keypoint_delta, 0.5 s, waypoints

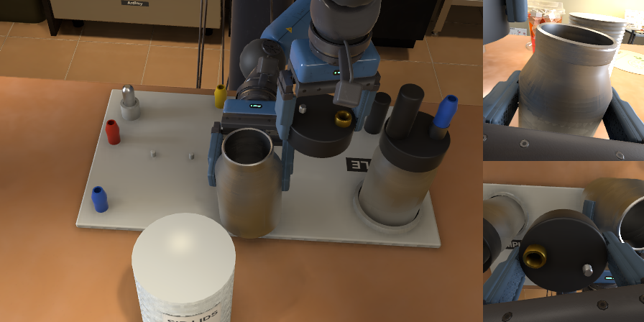R 130 528 518, 0 100 0, -98 0 -19, 90. L 41 614 491, -10 10 -99, -99 9 11, 91. Camera 736, 4 76 65, 100 -5 0

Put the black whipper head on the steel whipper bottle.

R500499501496500499505500501 L579518530525489490507508507
